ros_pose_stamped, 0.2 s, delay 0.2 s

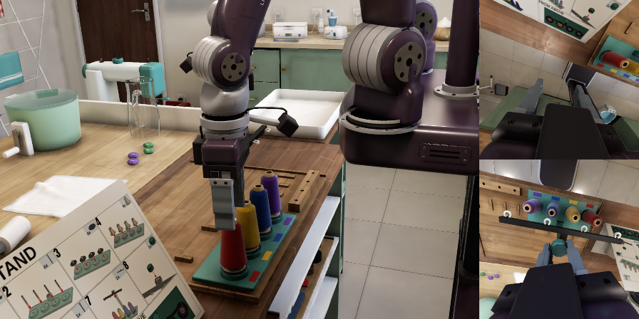R 371 86 297, -1 -1 -100, -38 93 -1, 31. L 246 411 281, 0 -1 -100, 18 -98 1, 62. Base. Camera -40 1059 650, 35 -86 -38, -93 -36 -4
right_pose: {position: {x: 0.3712, y: 0.0860, z: 0.2970}, orientation: {x: 0.192, y: -0.981, z: 0.006, w: 0.005}}
right_gripper: {position: 0.0309}
left_pose: {position: {x: 0.2464, y: 0.4113, z: 0.2808}, orientation: {x: 0.996, y: 0.090, z: 0.000, w: 0.003}}
left_gripper: {position: 0.0624}
base: {forward: 0.0000, left: 0.0000, turn_left: 0.000}

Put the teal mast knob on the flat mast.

right_pose: {position: {x: 0.3880, y: 0.0921, z: 0.2932}, orientation: {x: 0.192, y: -0.981, z: 0.004, w: 0.002}}
right_gripper: {position: 0.0210}
left_pose: {position: {x: 0.2461, y: 0.4112, z: 0.2809}, orientation: {x: 0.996, y: 0.090, z: 0.000, w: 0.003}}
base: {forward: -0.0001, left: 0.0000, turn_left: 0.000}
